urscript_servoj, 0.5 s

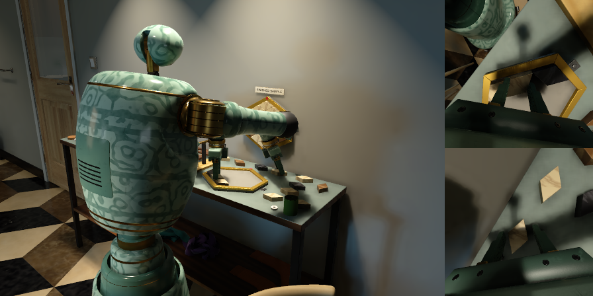R joints 92 20 -98 71 -146 95 74, 645 -175 787, 26 -26 -93, -72 -70 -1, 56. L joints 95 9 -102 106 108 -95 68, 394 -23 800, 0 0 -100, 86 50 0, 37. Torso joints 235. Base. Camera -585 -864 1305, 74 61 -29, 64 -77 0
servoj([1.6082, 0.3503, -1.7087, 1.2313, -2.5552, 1.6613, 1.2887]) # right
rq_move(125) # right
servoj([1.6641, 0.1495, -1.7819, 1.8419, 1.8843, -1.6610, 1.1815]) # left
rq_move(169) # left
set_torso([0.235])
set_base([0.000, 0.000, 0.0000])

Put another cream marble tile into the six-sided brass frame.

servoj([1.6094, 0.3505, -1.7091, 1.2347, -2.5554, 1.6640, 1.2899]) # right
rq_move(187) # right
servoj([1.6658, 0.1490, -1.7820, 1.8444, 1.8861, -1.6610, 1.1840]) # left
rq_move(134) # left
